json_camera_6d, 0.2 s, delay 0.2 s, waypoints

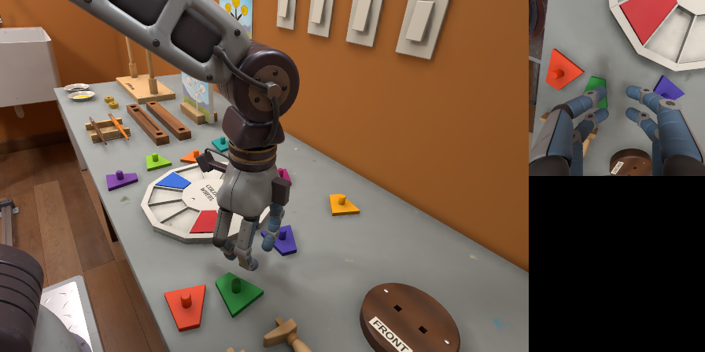R -22 108 476, -5 85 52, 51 -43 75, 26, tips 18 -21 147, 18 21 147, -18 21 147, -18 -21 147. Camera 1201, 4 -85 -53
{"arm": {"position": [-0.022, 0.108, 0.476], "rotation": [-0.862, -0.299, 0.410, 0.505, -0.432, 0.747], "gripper": 0.026, "thumb": [0.018, -0.021, 0.147], "index": [0.018, 0.021, 0.147], "middle": [-0.018, 0.021, 0.147], "ring": [-0.018, -0.021, 0.147]}}

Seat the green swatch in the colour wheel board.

{"arm": {"position": [-0.022, 0.131, 0.436], "rotation": [-0.767, -0.359, 0.532, 0.640, -0.370, 0.673], "gripper": 0.026, "thumb": [0.018, -0.021, 0.147], "index": [0.018, 0.021, 0.147], "middle": [-0.018, 0.021, 0.147], "ring": [-0.018, -0.021, 0.147]}}
